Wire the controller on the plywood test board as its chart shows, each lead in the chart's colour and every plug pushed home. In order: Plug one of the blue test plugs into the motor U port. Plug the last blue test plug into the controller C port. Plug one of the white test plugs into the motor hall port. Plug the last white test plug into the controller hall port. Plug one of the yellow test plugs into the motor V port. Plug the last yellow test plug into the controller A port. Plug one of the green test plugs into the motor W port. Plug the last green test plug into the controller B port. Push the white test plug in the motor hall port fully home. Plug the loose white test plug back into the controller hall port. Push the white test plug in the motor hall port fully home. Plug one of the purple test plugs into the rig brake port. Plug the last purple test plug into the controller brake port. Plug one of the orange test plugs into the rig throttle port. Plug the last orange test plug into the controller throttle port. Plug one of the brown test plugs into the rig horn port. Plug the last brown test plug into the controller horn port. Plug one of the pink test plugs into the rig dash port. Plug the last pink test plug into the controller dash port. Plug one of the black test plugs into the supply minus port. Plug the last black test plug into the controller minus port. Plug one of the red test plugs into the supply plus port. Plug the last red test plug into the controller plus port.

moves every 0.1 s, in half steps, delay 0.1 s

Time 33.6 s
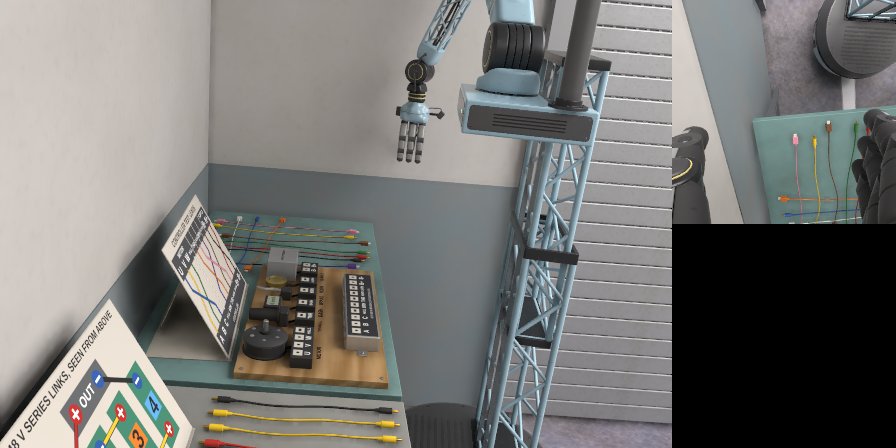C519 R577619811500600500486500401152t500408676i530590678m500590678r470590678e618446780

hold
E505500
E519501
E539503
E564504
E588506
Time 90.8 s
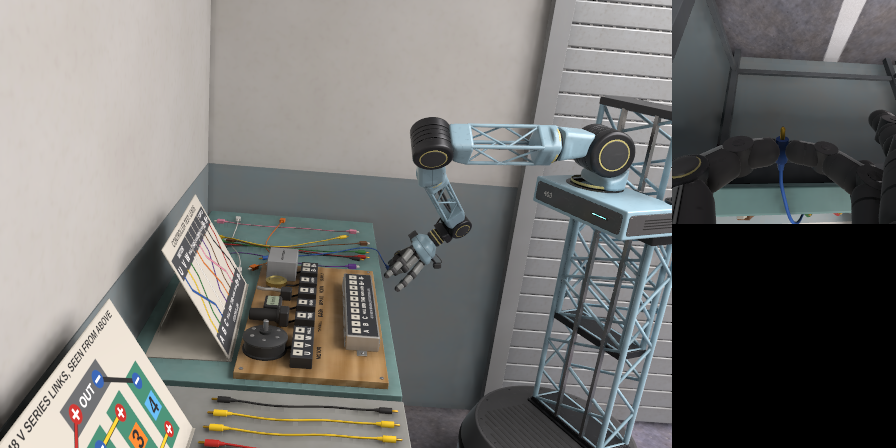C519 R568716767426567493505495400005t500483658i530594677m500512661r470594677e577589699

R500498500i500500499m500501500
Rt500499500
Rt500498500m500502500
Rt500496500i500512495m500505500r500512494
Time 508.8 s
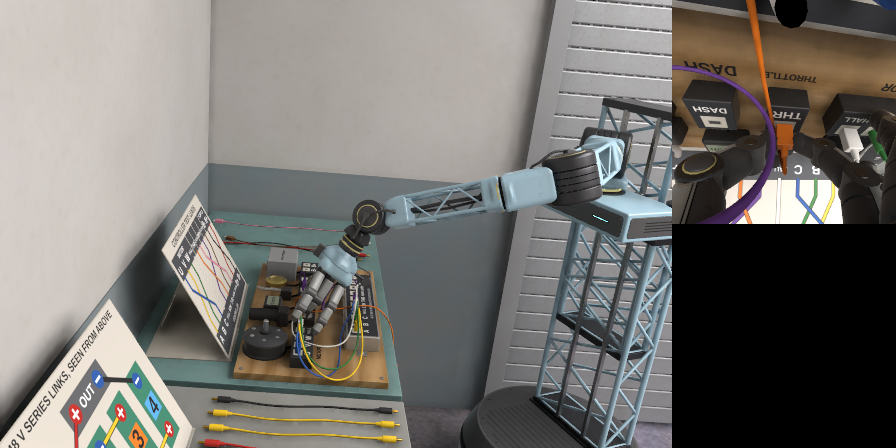C519 R497680615446584490511495401011t500482674i530595676m500517677r470594676e641583600

R498496501
R498494501
R498494501
hold
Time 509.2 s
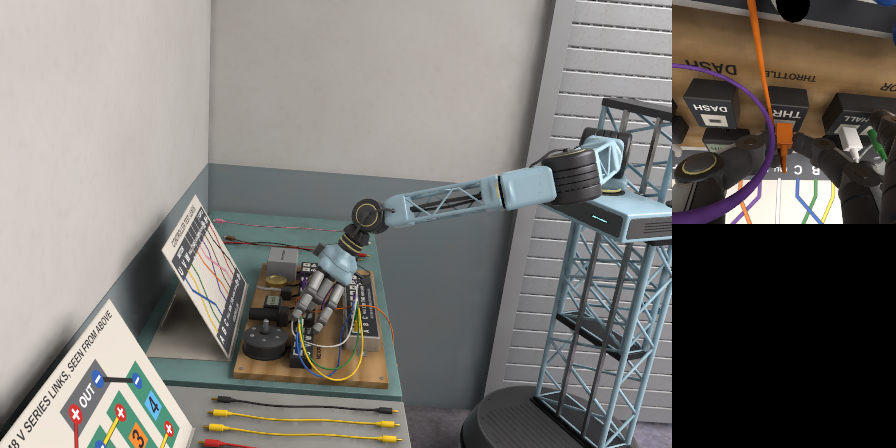C519 R497679615447584491510496401011t500482675i530595676m500516677r470594676e641582600

hold
R498502501
R501508502
R501514502
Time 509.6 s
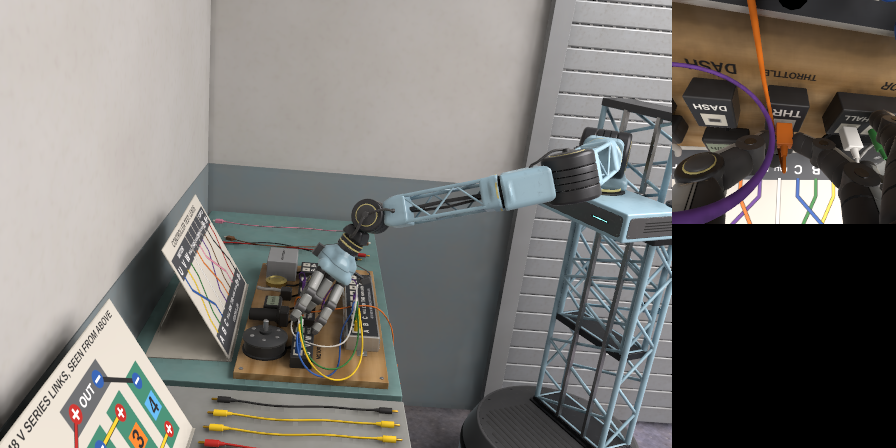C519 R497679615447584491510496401011t500482675i530595676m500516677r470594676e641582600

R500518500
R500518500e500516500
hold
hold
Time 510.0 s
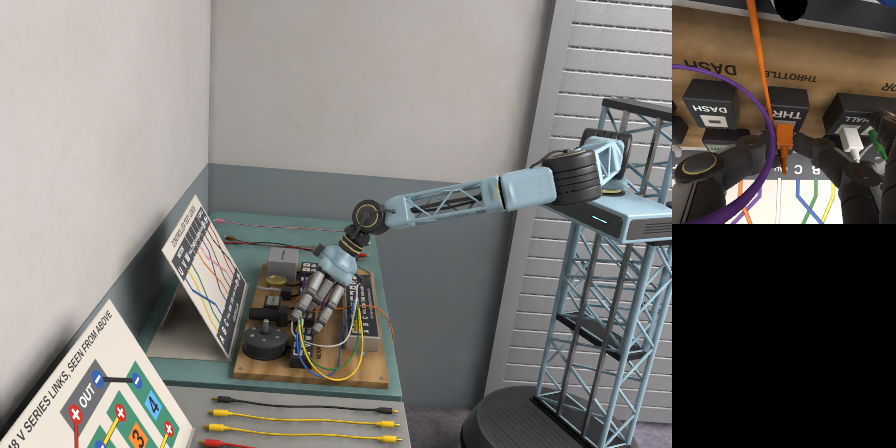C519 R497680615446584490510495401011t500482675i530595676m500517677r470594676e641583600

hold
R498512501m500466483r500501500
R498506501t500514494i500506497m500475488r500508497
R498504501t500501499i500519490m500493497r500519490
R498502501t500492501i500523486m500506500r500522486
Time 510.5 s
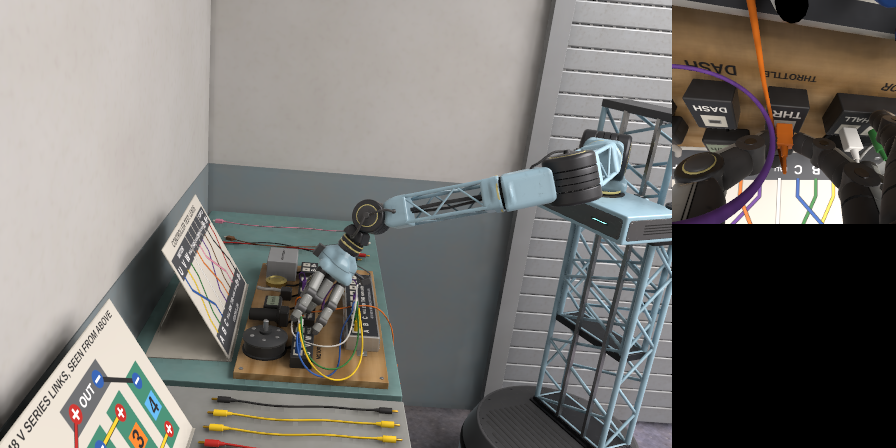C519 R497680615447584490510495401011t500482675i530596676m500517677r470597675e641583600

Rt500491502i500520487m500508501r500519487
R501500502t500491501i500514489m500509501r500515489
R504494501t500495501m500505501r500512490
R510486499t500498500r500510491
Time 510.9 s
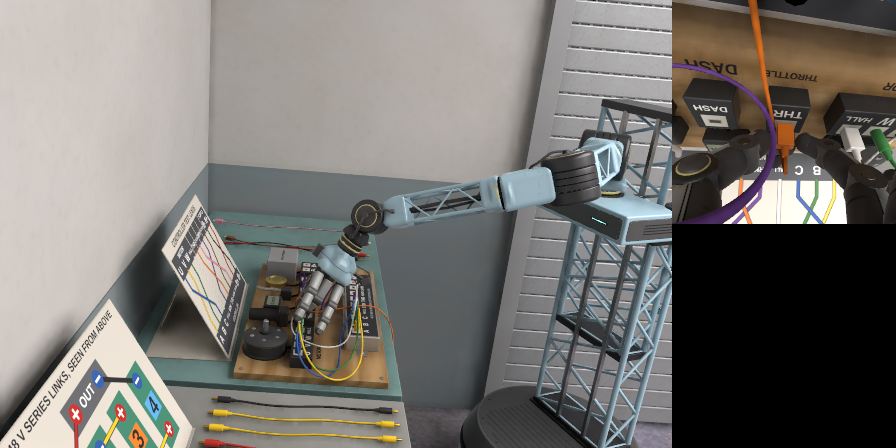C519 R497680615447584491510496401026t500474676i530621660m500523678r470619662e641583600

R517474502i500503497m500499500r500508493
R526460504t500501500m500499500
R537436507r500499501
R548416508r500496504e549442483
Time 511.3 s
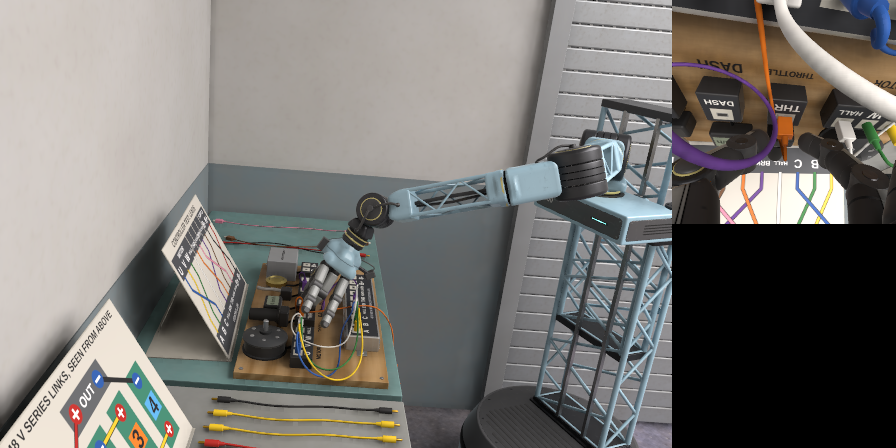C519 R500674616447584491510495401029t500473676i530622659m500525678r470630652e644578599

R557400512501498498500e558430485
R566398516503496497500e561424488
R588428527505490495500e565430489
R609466538506482492500r500499500e566440491
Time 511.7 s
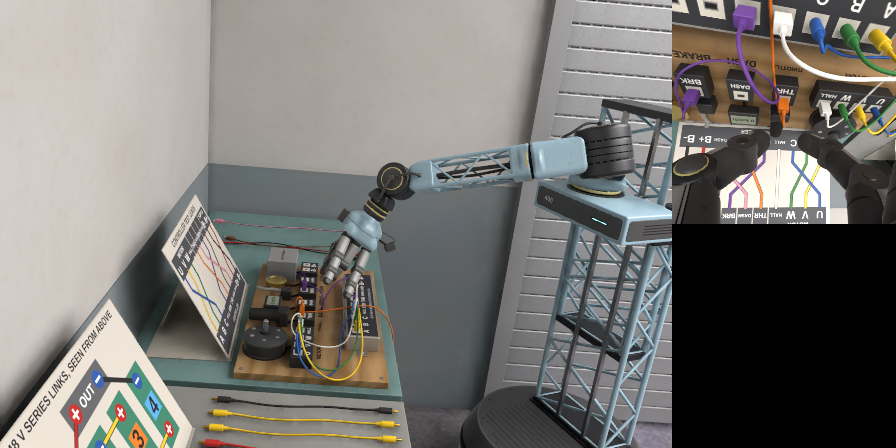C519 R510657618447584490512496401028t500473676i530622659m500525678r470625657e656563596

R619494543506478490500e564452492
R623506544505476488500r500501499e557458496
R623510544507476488500r500503497e555462496
R623512544507476488500r500503497e553468497
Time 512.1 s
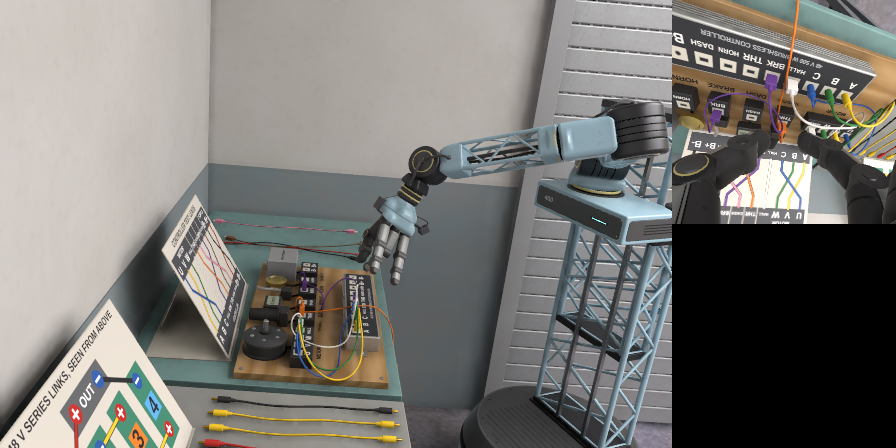C519 R534650625453587486525498403028t500473676i530622659m500525678r470621661e670552594

R623512544507476488500r500505496e549470500
R619518543506476490500r500503497e544474501
R601548538503480495500e531506492
R577582527499486502500r500504496e514546482
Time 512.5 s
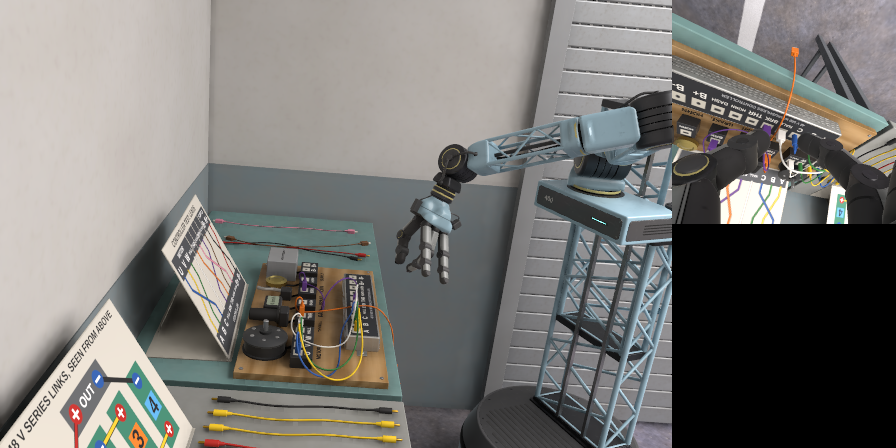C519 R563653636462591482544500410028t500473676i530622659m500525678r470622660e681545593

R543612516494492510500r500503497e497588472
R516622506491496515500e486618471
R503626505490500517500e474606480
R501624504488500518500r500503497e448568497
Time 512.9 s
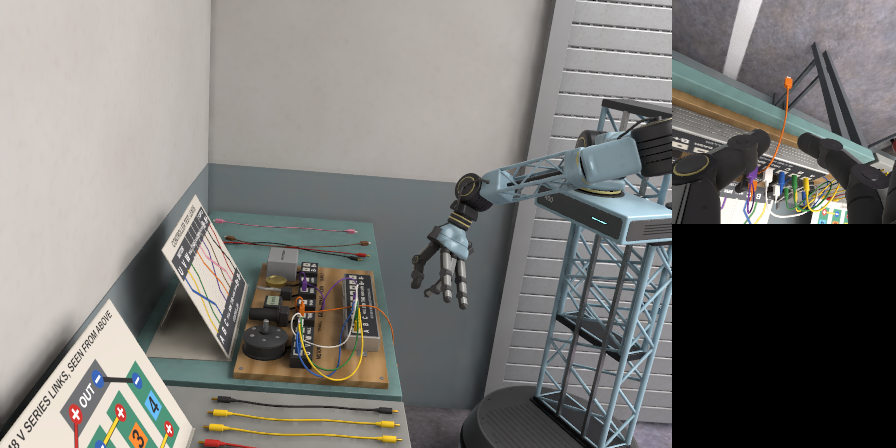C519 R574671639459588477550500414028t500473676i530622659m500525678r470620661e682562588

R501612504488500518500e451568500
R501598504491500515500r500503497
R504578501493500512500r500503497
R502558501494500510500r500503497
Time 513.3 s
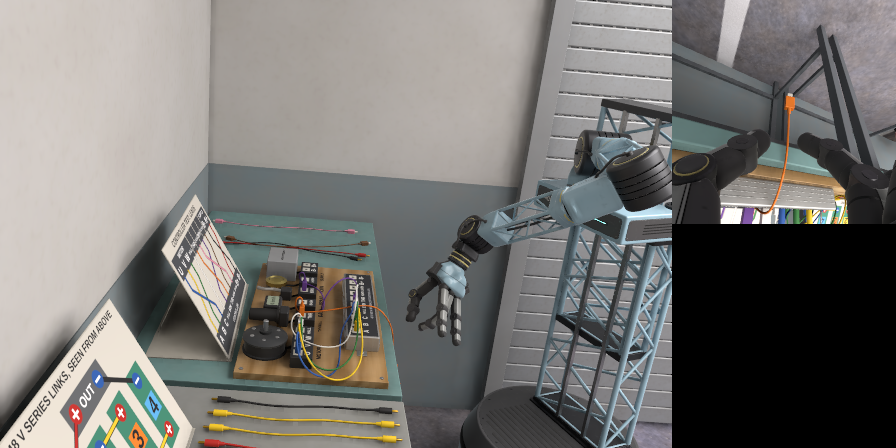C519 R574698639448580470550500414028t500473676i530622659m500525678r470618663e674579587

R501534502r500503497
hold
Rr500505496
hold
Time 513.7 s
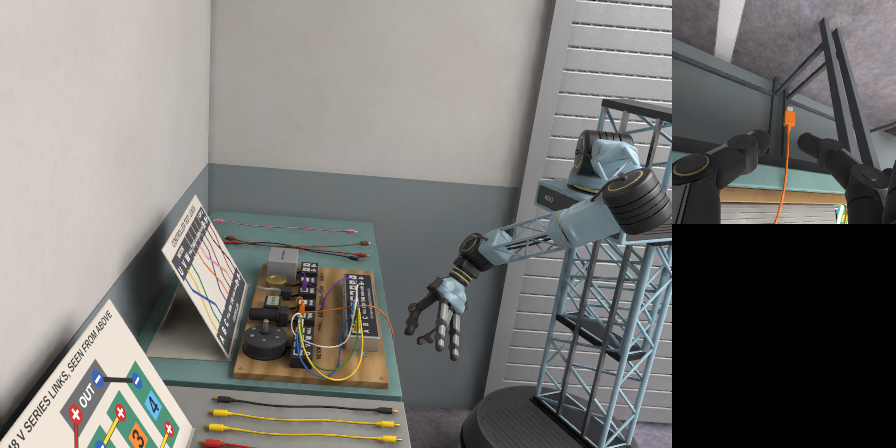C519 R574706639445577468550500414028t500473676i530622659m500525678r470616664e675589587

R498500501t500499500
R493506496499494502500m500501500r500505496
R483514492495486503500r500505496
R473522491493478504500
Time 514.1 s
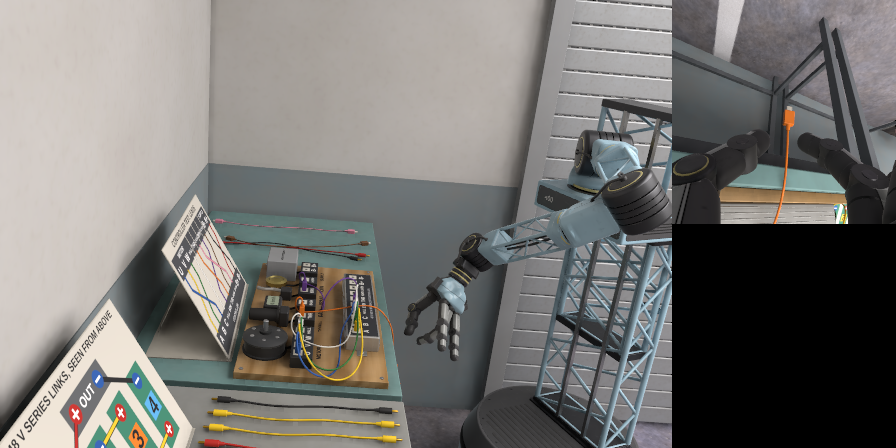C519 R574707639445576467552500414028t500473676i530622659m500525678r470621660e674590587

R465526486491472506500
R465528484489470507500r500502498
R465528484489470507500
R464532482489472505500
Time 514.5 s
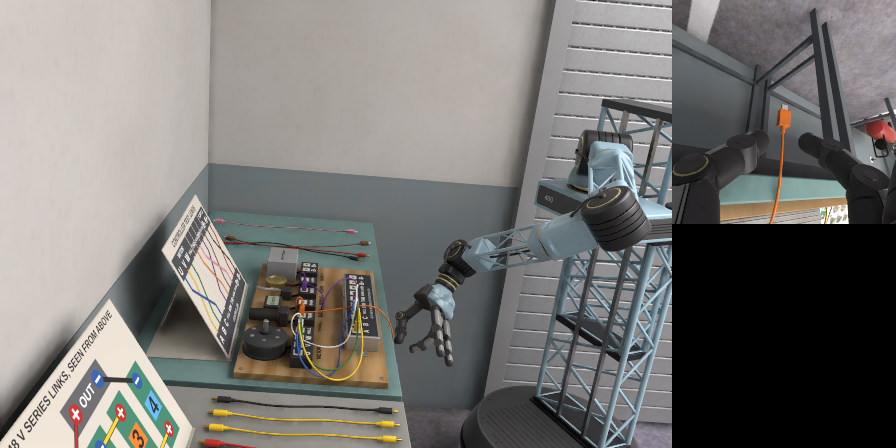C519 R567712635449572453567498426029t500473676i530622659m500525678r470623659e664602591

R465536476491474504500e457562532
R468536473495484503500e477546523
R475530474
R487520483498498501500
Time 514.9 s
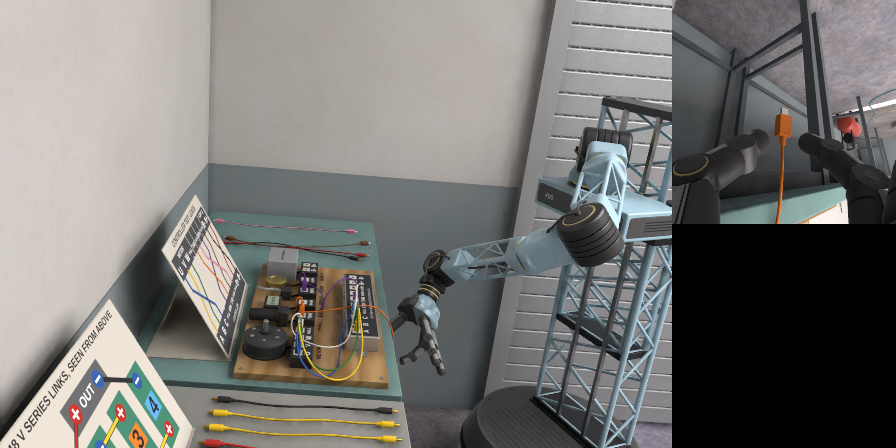C519 R560719630456567440579496438029t500473676i530622659m500525678r470623659e656614596

hold
R500500500
hold
Rt500501500i500503497m500499500r500502498
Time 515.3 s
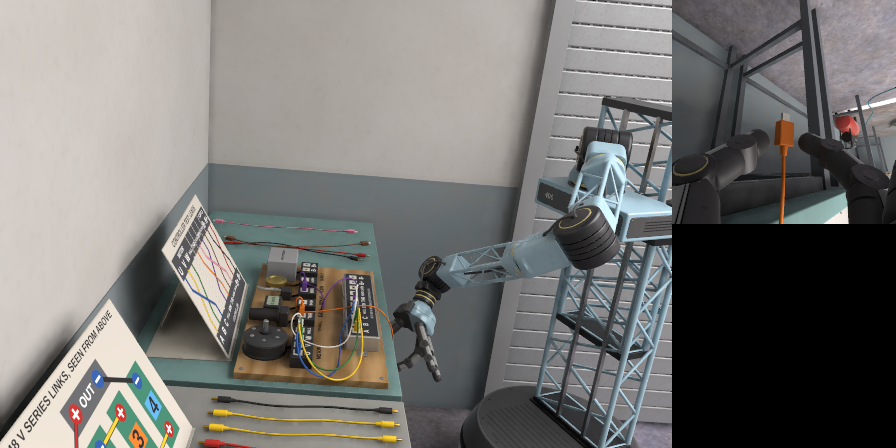C519 R558722628457567439579496439029t500473676i530622659m500525678r470623659e655615597

Rt500504500m500495500
R502498501t500505500
R504498501t500505500i500503497m500495500
Rt500505500m500494500
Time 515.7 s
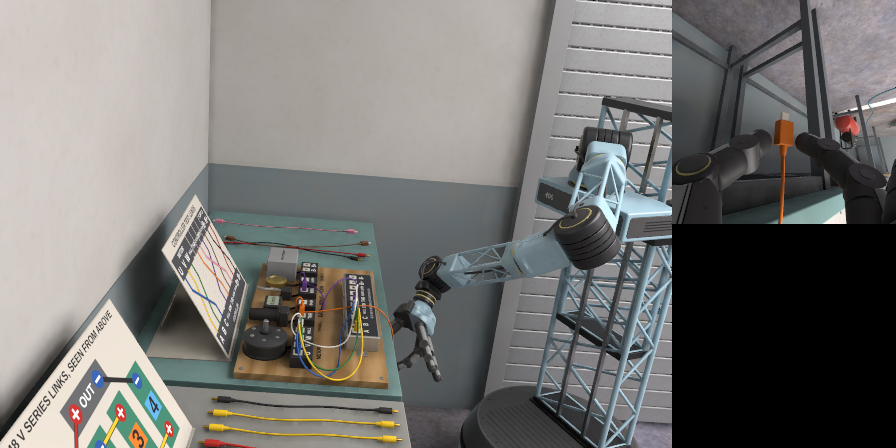C519 R559722628457567439579496439022t500476676i530622660m500521678r470622659e655615597

Rt500505500
Rt500502499m500496498
Rt500510496i500501499m500483493r500499500
Rt500519491i500497502m500470485r500496503
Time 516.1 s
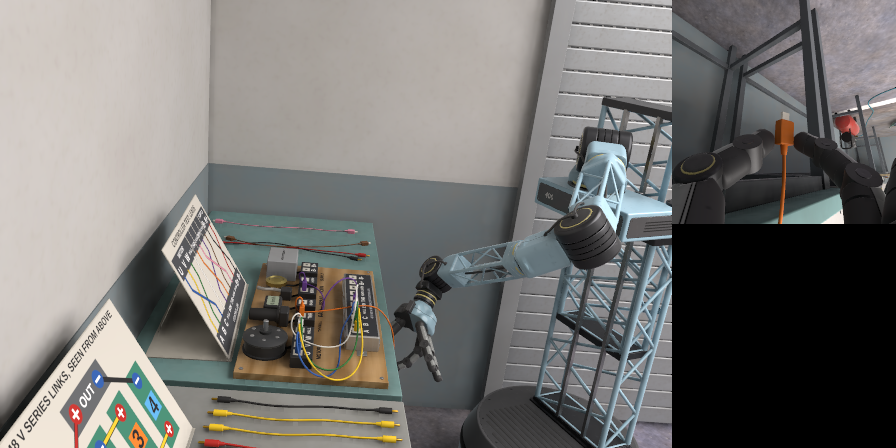C519 R559722628457567439579496439018t500478676i530621660m500520678r470622659e656615596

Rt500523489i500494505m500466482r500493506
Ri500493505r500494505
R502500499500494500500i500495504m500467483r500495503
R504498501500486500500t500516494i500495504m500474489r500495504
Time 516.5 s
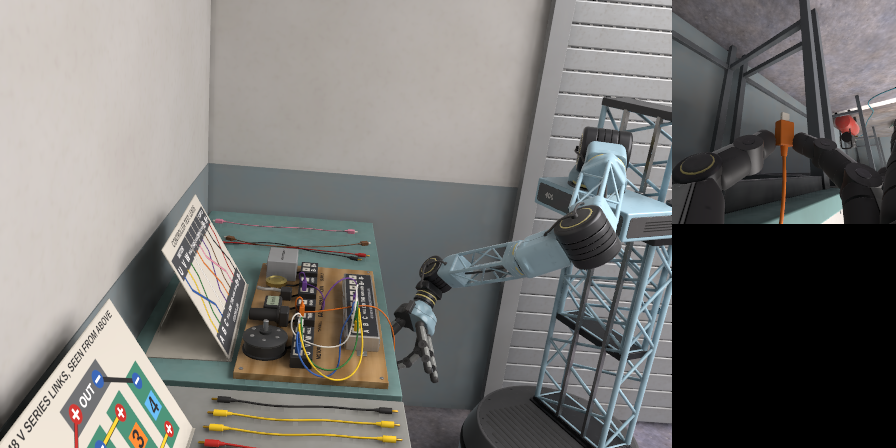C519 R559722628457567439579496439014t500480675i530613667m500518677r470613667e656615596

R509498504500476500500t500510497i500492505m500482494r500495503
R513498503500468500500t500509497i500496503m500484494r500499500
R516498504500466500500t500511496m500481492e474526519
R513498503500468500500t500514494m500477490r500497502e462506520
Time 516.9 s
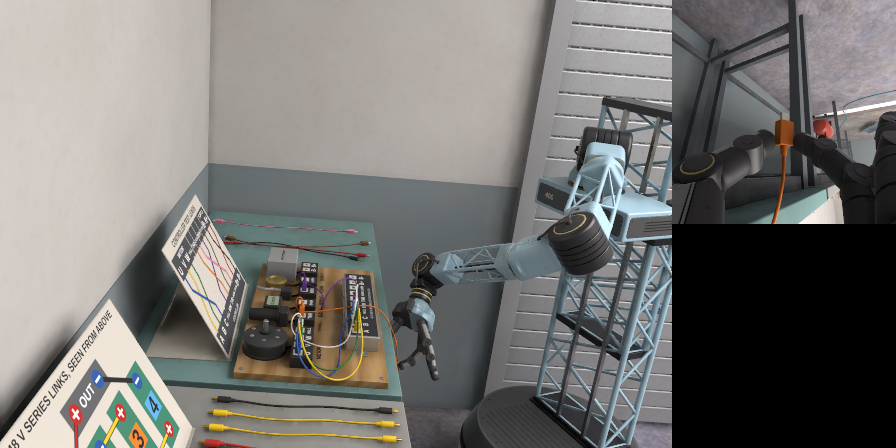C519 R562721628469567433589496455016t500479675i530603673m500518678r470606671e653620599

R511498501500472500500t500517493i500504497m500474488r500494503e463498518
R509498502500478500500t500519492m500471486
R504496501499488498500t500521491m500468484r500497501
R500498500499494498500t500522490m500466482r500497501
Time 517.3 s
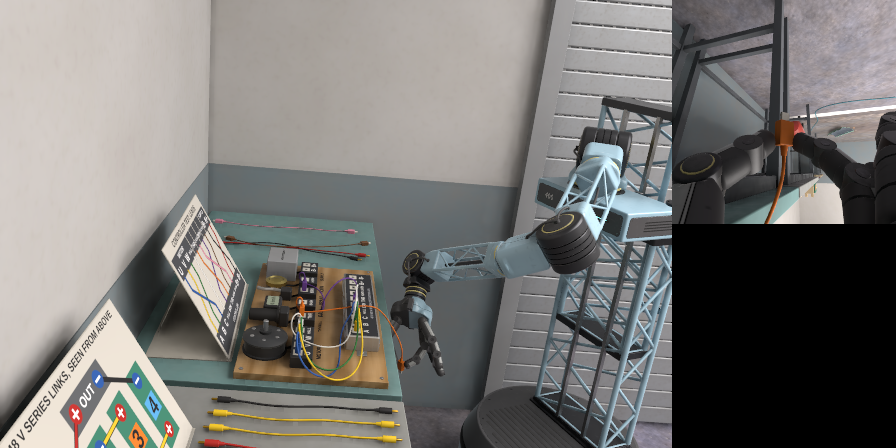C519 R564721629481567428596497472015t500480675i530604673m500518678r470601674e648621602

Rr500496502
Rr500495502
R500500500500500500500r500496502
hold
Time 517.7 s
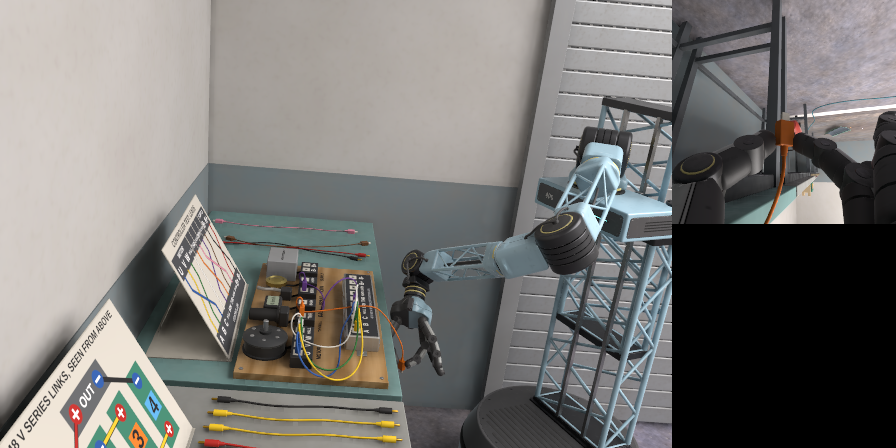C519 R564721629482567428596496473014t500480675i530603674m500518677r470596676e647622603

hold
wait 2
Rt500511496i500503498m500482493
Rt500501500i500501500m500499500
Rt500499500m500501500
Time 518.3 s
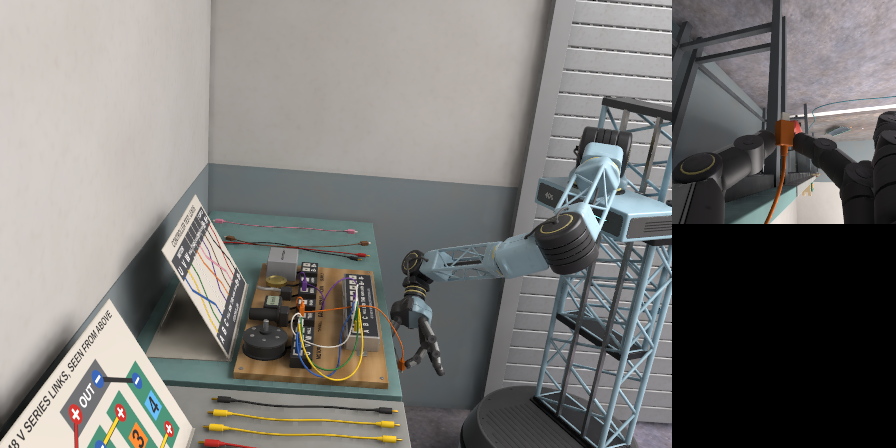C519 R564721629482567428596496473014t500480675i530602674m500518677r470595676e647622602

hold
Rt500499499
Rm500500499r500502499
Rt500498500i500503498m500501500r500506497
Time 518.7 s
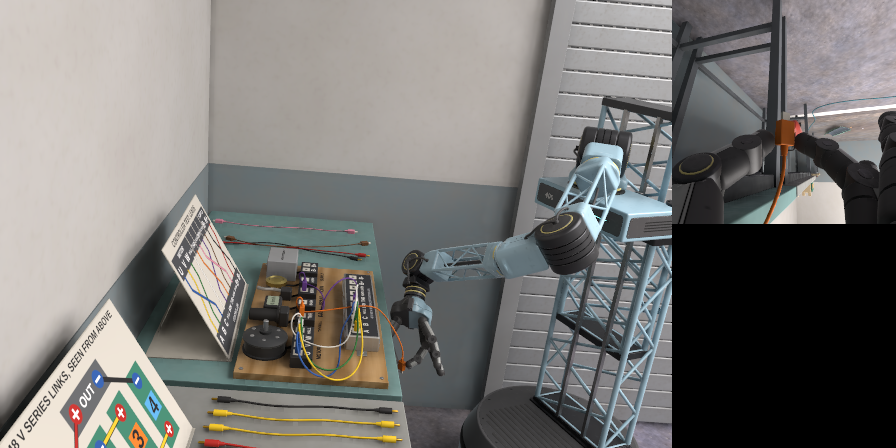C519 R565721629482567428596496472019t500478675i530603673m500520678r470595676e647622602

Rt500498500m500502500
Rt500498500i500502499r500504498
Rt500498500i500502499
Ri500500501m500499500
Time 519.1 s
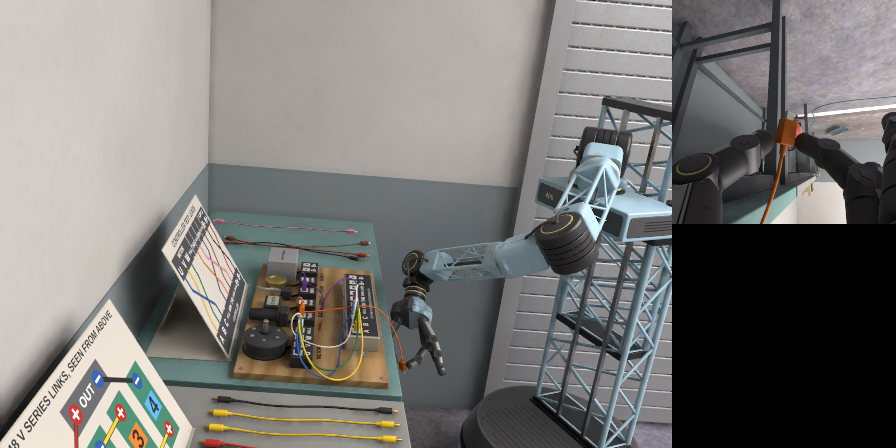C519 R565721628482567428596496472021t500477675i530605672m500522678r470600674e647622602

Ri500501500m500499500
hold
hold
hold
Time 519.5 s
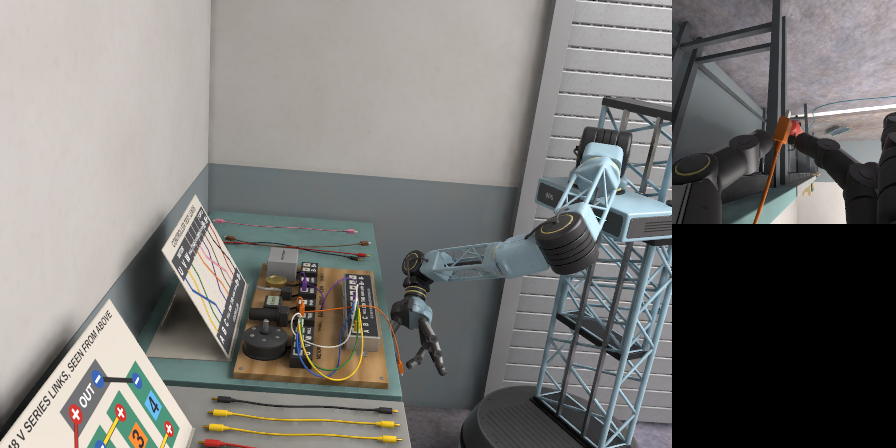C519 R565721628482567428596496472022t500476675i530607671m500521678r470600674e647622602

hold
hold
hold
hold
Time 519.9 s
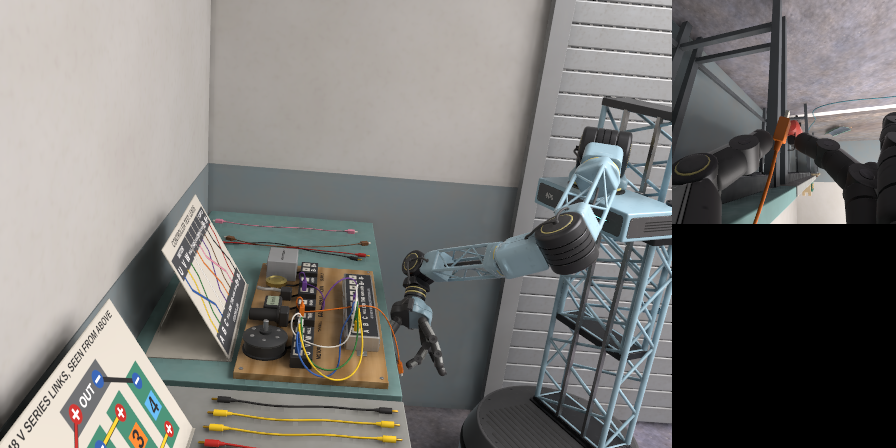C519 R565721628482567428596496472022t500476675i530606672m500521678r470600674e647622602

Rt500500501
R500500500t500502501i500519485m500497500r500524483
R502502499t500503500m500496500
R502504499t500505500i500516487m500496500
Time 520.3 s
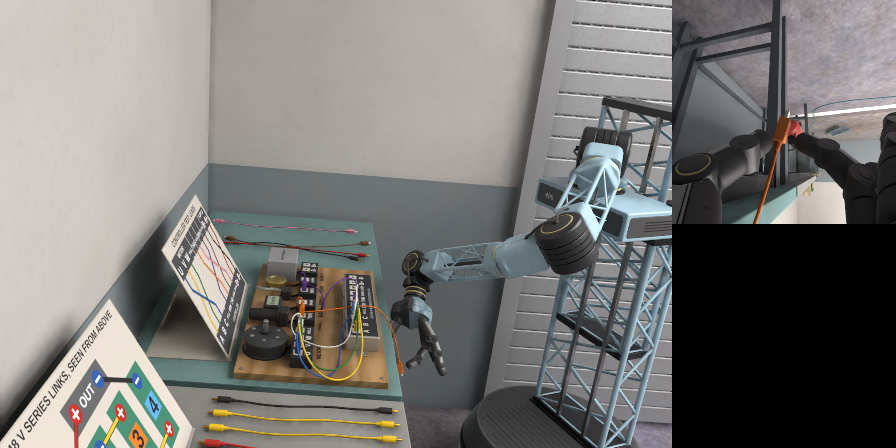C519 R565721628482567428596496472022t500476675i530606671m500521678r470601674e647622602

R502504499t500505500m500496500r500508494
Rm500496500
Rt500505500m500496500
Rt500505500m500495500
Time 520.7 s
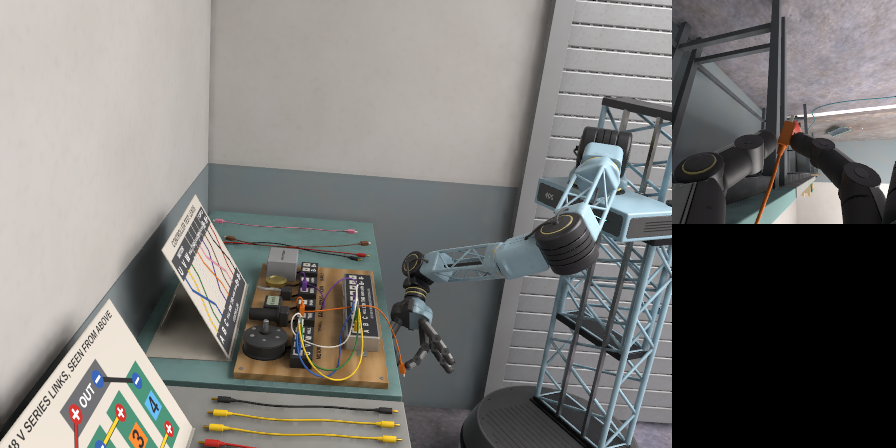C519 R565722628482567428596496473012t500481676i530622659m500516678r470625656e647622602

Rt500504498i500502498m500493497r500499501
R507490502t500512495i500499501m500480491r500496503
R521474509t500519490i500495504m500468482r500493506
R533450514500498500500t500521489i500492506m500467481r500492507
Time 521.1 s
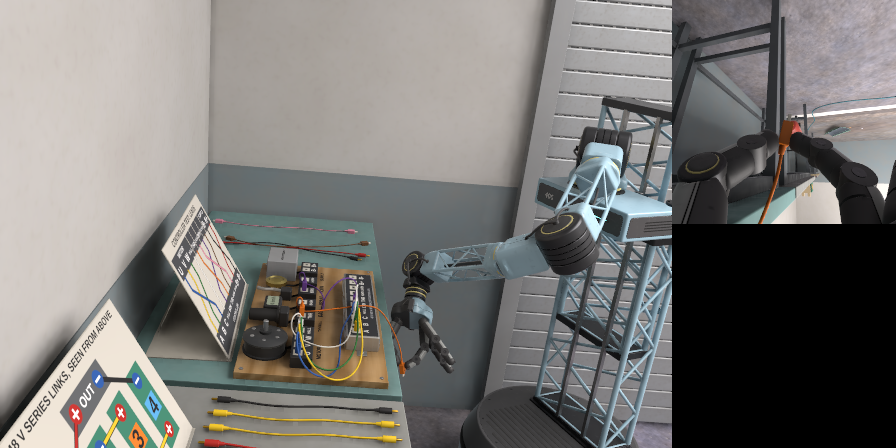C519 R565722628482567428596496473009t500483676i530622660m500515678r470624657e647622602

R539428521500496500500t500522490i500491507m500466481r500492506
R528404520499494498500t500520491i500492506r500492506e509462485
R505384519498490499500i500492505r500492506e492460494
R486370516495486497500i500494504r500492505e474456503
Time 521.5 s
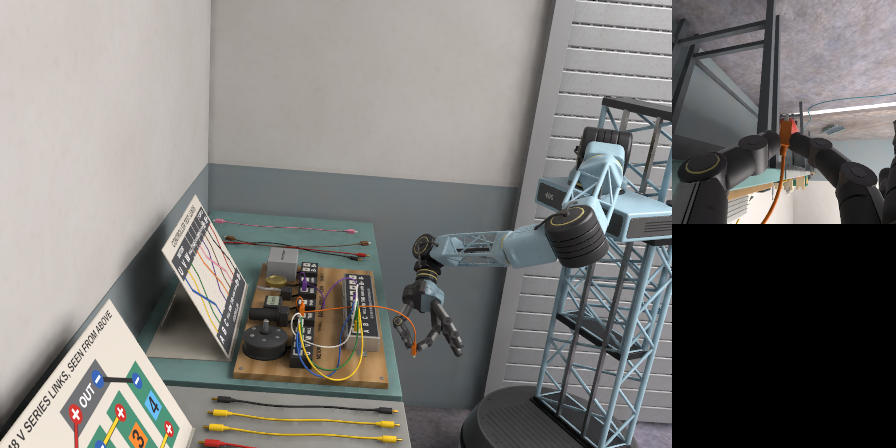C519 R572706632483567428597496474005t500485674i530613667m500514677r470614666e651615599

R478368518495484497500i500495503r500493505
R469374516495484497500i500494503r500496502e446428516
R454384514495484497500i500496502r500497502e427394527
R433400513495484497500i500496502r500501499e417392540
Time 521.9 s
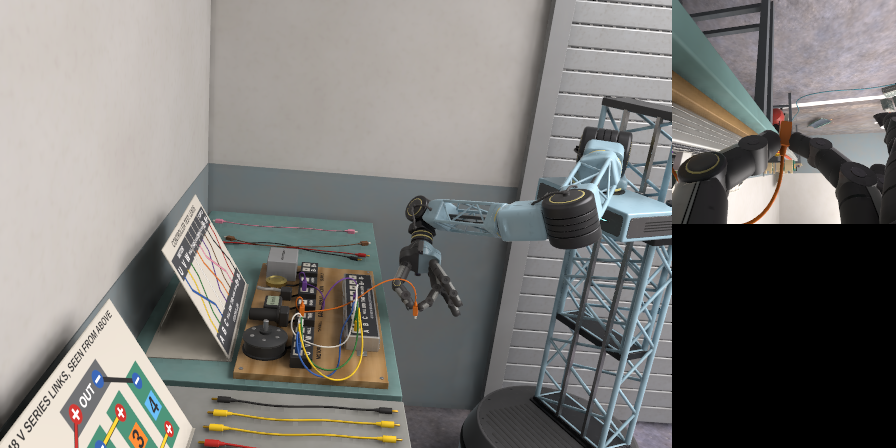C519 R569679636492566425599494484005t500485674i530605672m500514677r470607671e644603600

R404422513496484499500i500495502e411422554
R383446510496486499500e406440568
R374468508495488497500e405444579
R382486506498490499500i500496502r500505497e416462576
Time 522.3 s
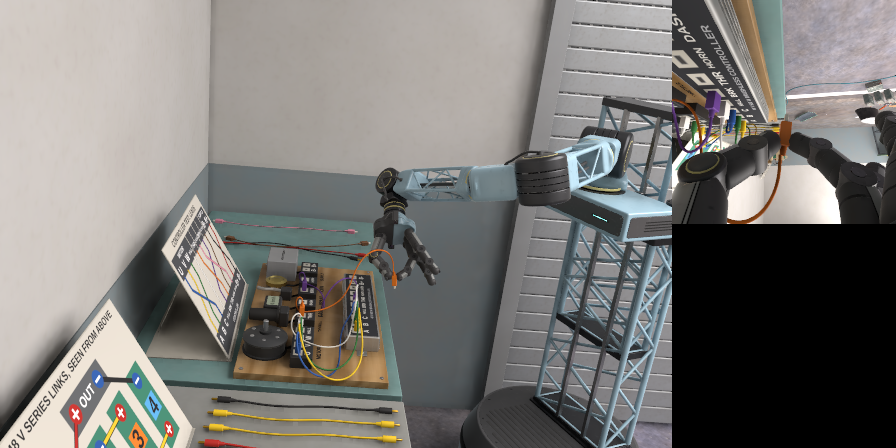C519 R550663638501563423600492496005t500485674i530598675m500514677r470603674e625585611

R410518503498494501500e436476564
R443544496e450476554
R472552497e468482537
R487538497501502502500e485482521
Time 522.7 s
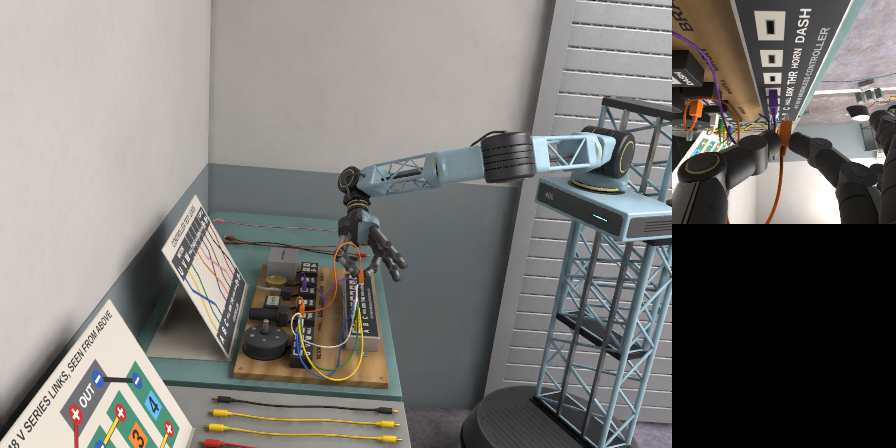C519 R531665639507561421600491502005t500485674i530595676m500514677r470607671e610579626

R497522497e492488510
hold
hold
hold
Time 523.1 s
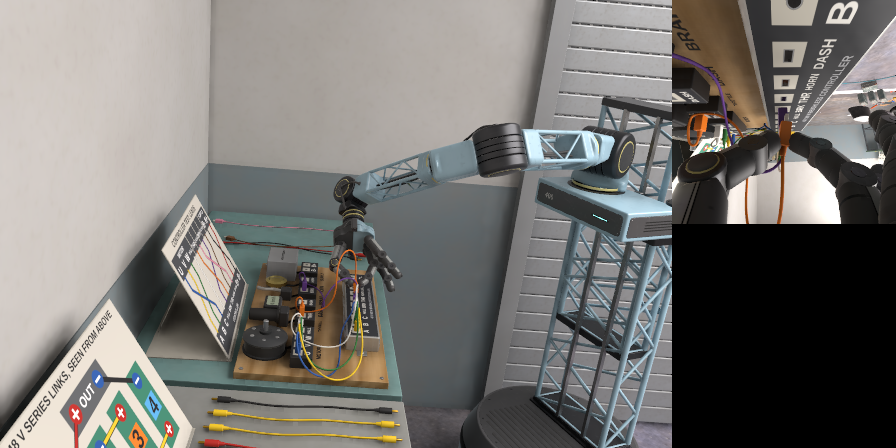C519 R529671638506561421600491501005t500485674i530595677m500514677r470608671e607576629

hold
hold
hold
hold
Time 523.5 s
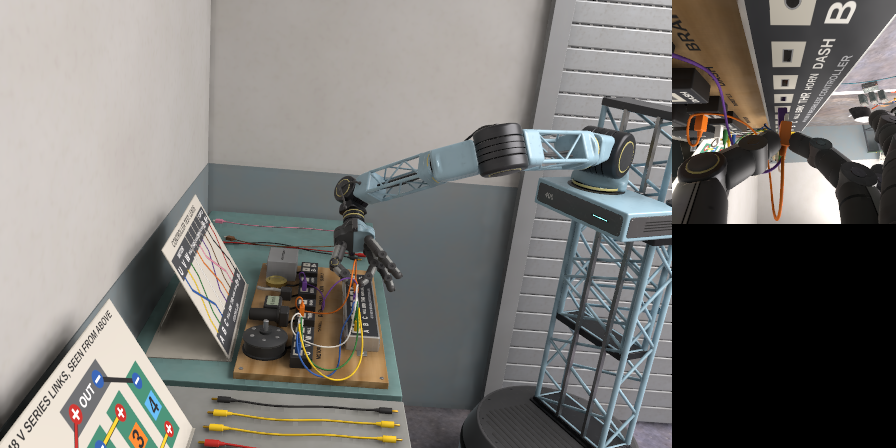C519 R529671638506562421600492501005t500485674i530595677m500514677r470608671e607576629

hold
R502502506503496510500e501484502
R503506510503492520500e498472507
R503506510502490524500e495466512
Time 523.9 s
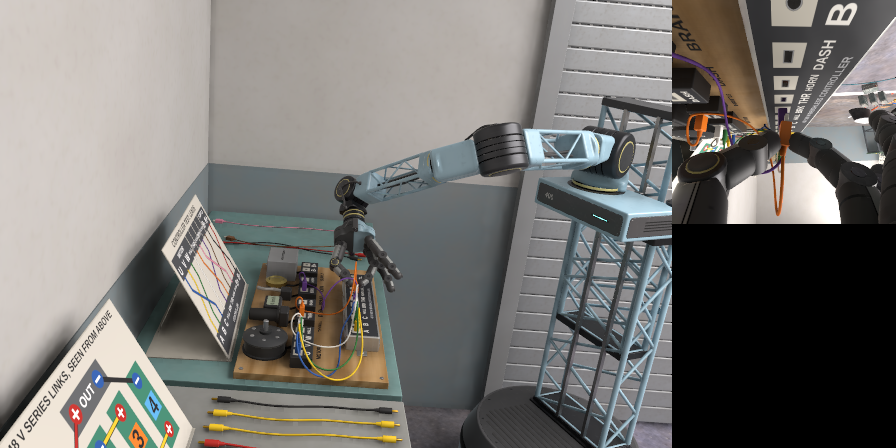C519 R529671639505562422600494502005t500485674i530595677m500514677r470608671e607575629

R503510510503492520500e497466511
R502510508502494514500e498484507
R501510504e499500502
R501510502
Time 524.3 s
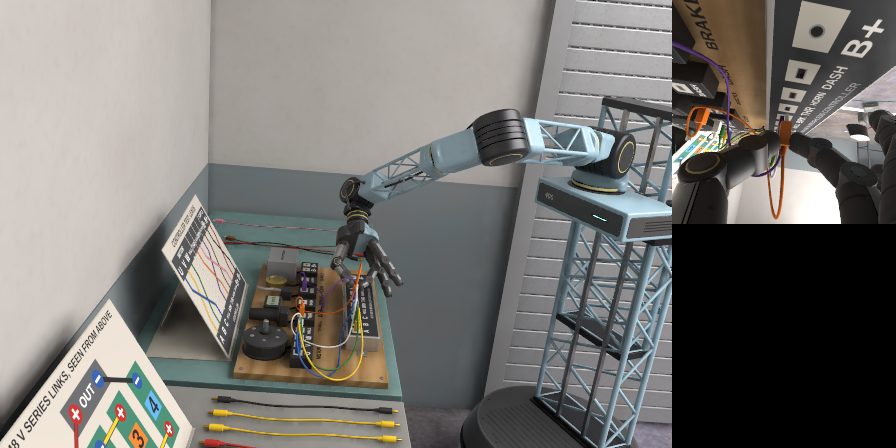C519 R529673640501563423599509509005t500485674i530595677m500514677r470608671e606569631

R500510500502500499500
R500510500
R500510500
hold
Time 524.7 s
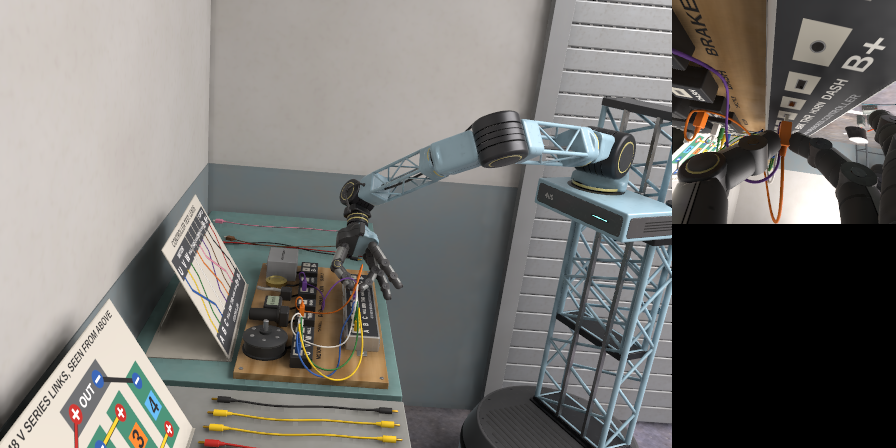C519 R529675641501564423599509509005t500485674i530595677m500514677r470608671e606570631

Rm500465480
hold
hold
R499510498
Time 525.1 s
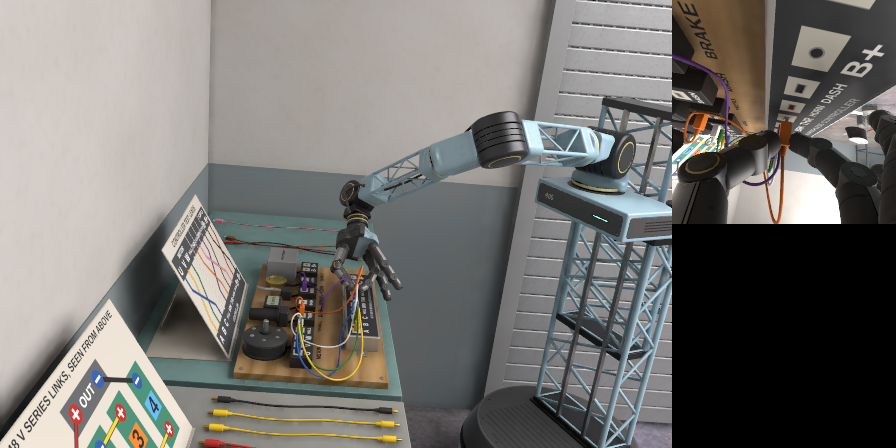C519 R529675641501564423599509509005t500485674i530595677m500514677r470608671e606571632

R499516498
R499520498
R501522498
R501522496
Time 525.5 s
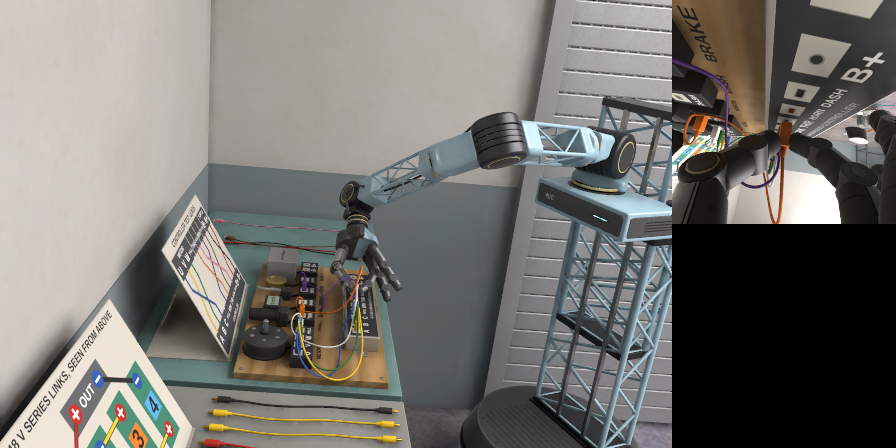C519 R529677641501564423599509509005t500485674i530595677m500514677r470608671e605571632

R501522498t500521490m500467482
hold
hold
R501510498
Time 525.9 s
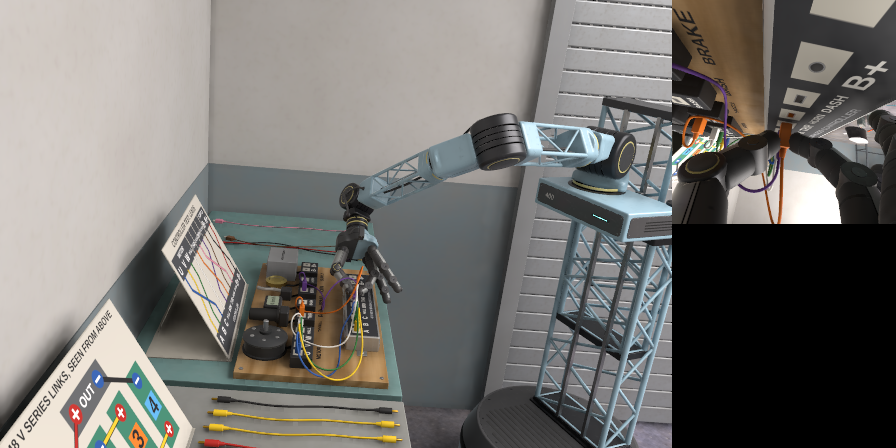C519 R529677641501564423599510509005t500485674i530595677m500513677r470608671e605572632

R501500498
R501496498
R499494498
R499494498
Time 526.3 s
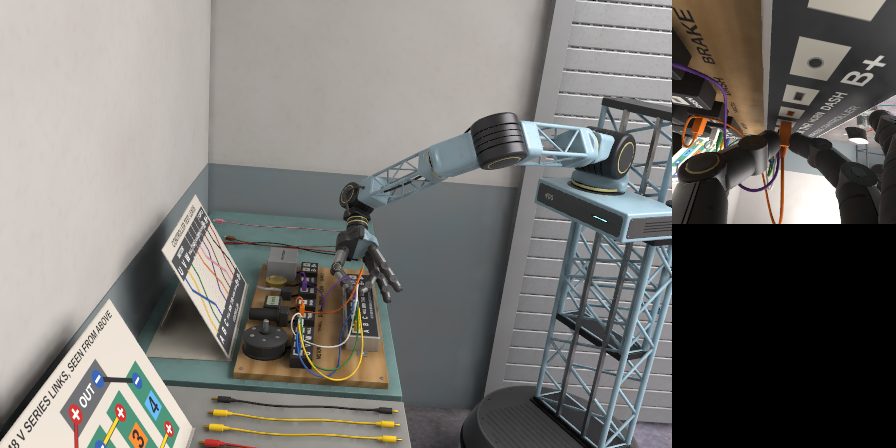C519 R529677641501564423599509509005t500485674i530595677m500513677r470608671e606571632

hold
hold
hold
R500502500
R501508502
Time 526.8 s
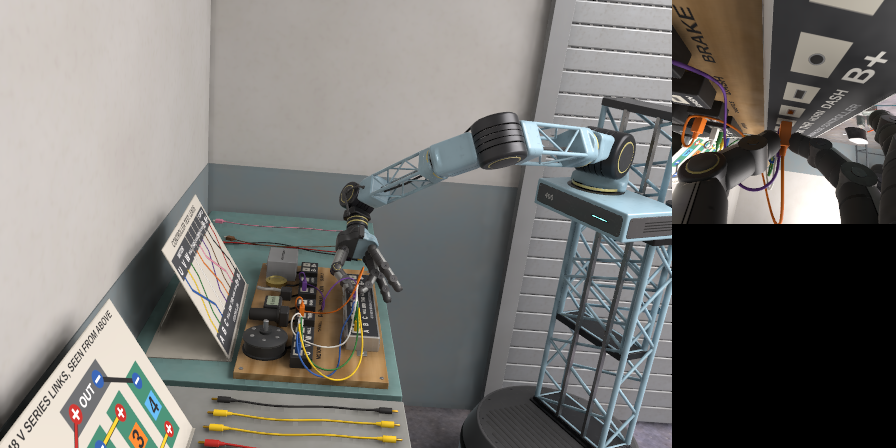C519 R529677640501564423599509509005t500485674i530595677m500513677r470608671e606571632

R501514502
R500518500
R499518498
hold
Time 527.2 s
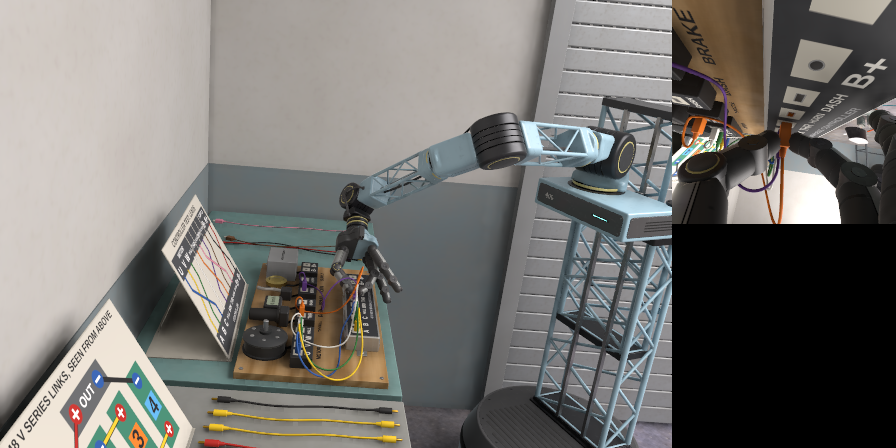C519 R529677641501564423599510509005t500485674i530595677m500513677r470608671e605572632

hold
R502512499t500511496m500482493
R502506499t500500501m500499500
R501504498t500499500m500501500
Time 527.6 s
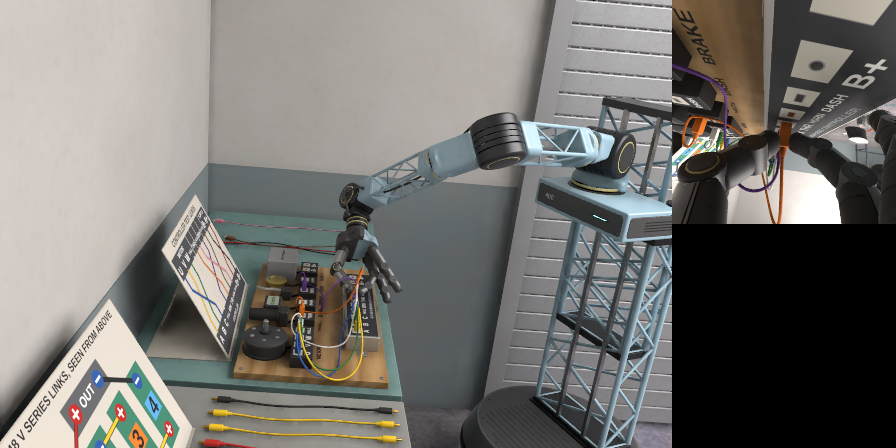C519 R529677641501564423599509509006t500484675i530595677m500514677r470608671e605572632

R501504498
R502502499t500500499m500500499
R501500502t500499499
R500496506t500496500m500504500
R501492510t500496499
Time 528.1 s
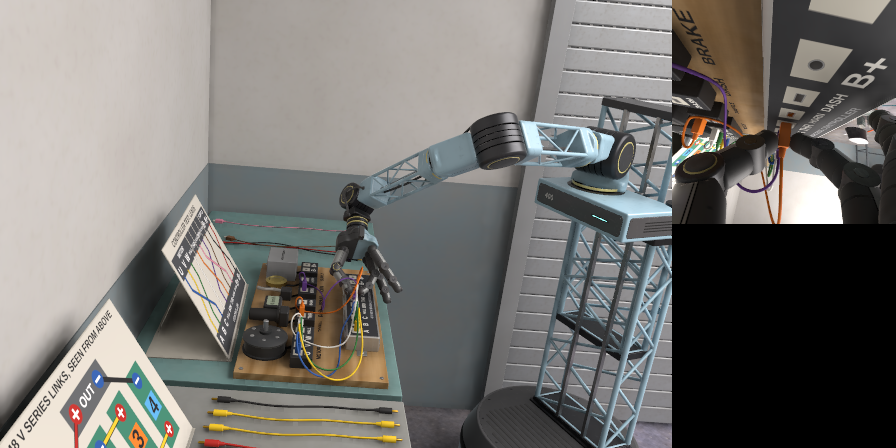C519 R529677641501564423599509509010t500482675i530595677m500516677r470608671e605571632

R500482523
R500472533t500498500i500514493m500502500r500508495e494488510
R500458549500502500500t500498501i500519489m500502500r500511492e491484515
R504446563502504499500i500522486m500502501r500509494e489454528
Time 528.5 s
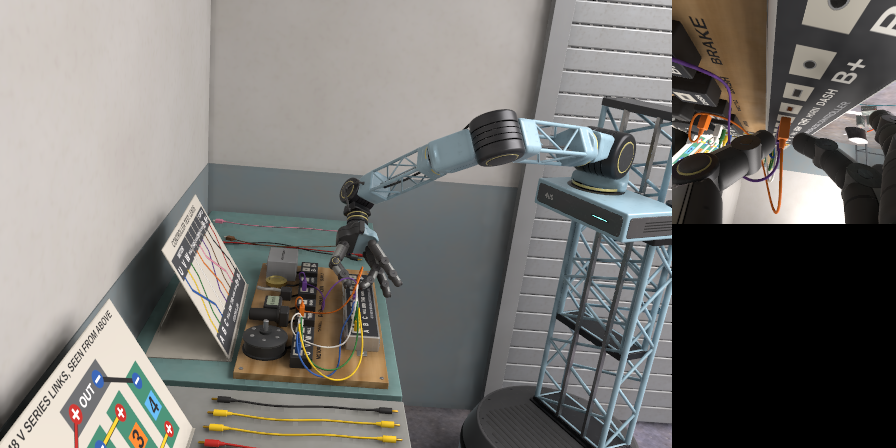C519 R529674645501564423599509509017t500478674i530597676m500519677r470609670e605569633

R508438570505506497500i500515490r500506495e489426538
R513434573507510494500t500499501i500512491r500507494
R515438566508512492500i500507494r500508493
R515444556508510492500i500504496
